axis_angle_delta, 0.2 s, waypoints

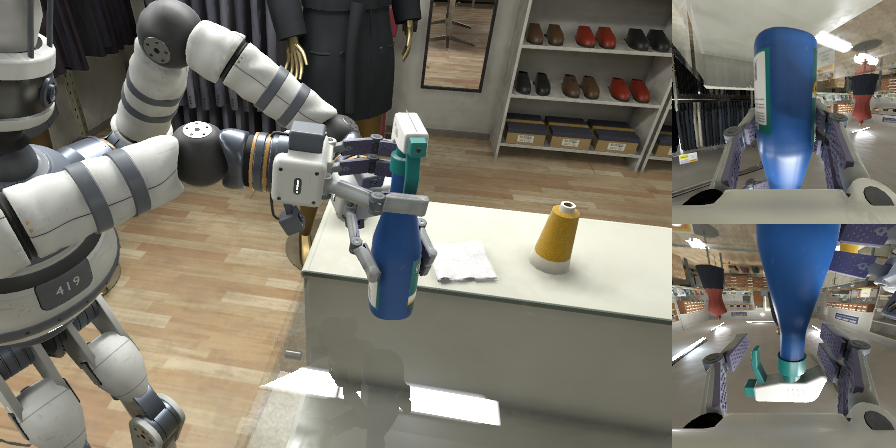R 596 162 254, 86 49 -11, -49 87 0, 87. L 590 162 140, 75 -59 -31, 62 79 0, 59. Camera 766 -275 507, -43 71 -56, 85 53 2

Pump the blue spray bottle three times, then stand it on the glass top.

right position: -0.1 0.0 0.1; rotation: 0.34 0.52 0.78 0.2
left position: -0.1 0.0 0.1; rotation: -0.78 -0.63 0.03 0.1; gripper: 4.8
